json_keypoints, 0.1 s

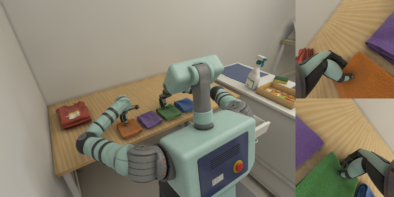R 600 -171 804, -28 0 -96, 96 0 -28, 10, tips 13 27 105, 18 51 105, 4 48 106. L 595 126 803, -22 0 -98, -98 0 22, 19, tips 13 -22 105, 17 -53 105, 4 -53 105. Base. Camera -209 378 1523, 74 -39 -55, -49 -87 -4
{"right": {"points": [633.6, -171.5, 919.0, 585.3, -171.4, 808.1, 614.4, -171.4, 799.6], "thumb": [12.8, 26.7, 105.2], "index": [17.7, 51.2, 105.4], "middle": [3.6, 48.2, 105.7]}, "left": {"points": [620.8, 125.7, 919.8, 576.0, 125.7, 806.8, 613.7, 125.6, 798.5], "thumb": [12.8, -21.5, 104.9], "index": [17.4, -52.8, 105.5], "middle": [3.5, -52.6, 105.2]}, "base": [0.0, 0.0, 0.000]}

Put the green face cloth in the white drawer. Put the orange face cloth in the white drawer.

{"right": {"points": [631.7, -172.1, 918.2, 588.2, -172.0, 805.9, 607.4, -172.0, 800.3], "thumb": [12.8, 34.7, 104.2], "index": [17.7, 46.9, 105.3], "middle": [3.6, 42.2, 105.7]}, "left": {"points": [619.0, 126.0, 920.1, 583.3, 126.0, 805.1, 602.8, 126.0, 800.8], "thumb": [12.8, -27.5, 104.9], "index": [17.4, -47.8, 105.4], "middle": [3.6, -47.6, 105.2]}, "base": [0.0, -0.1, 0.000]}
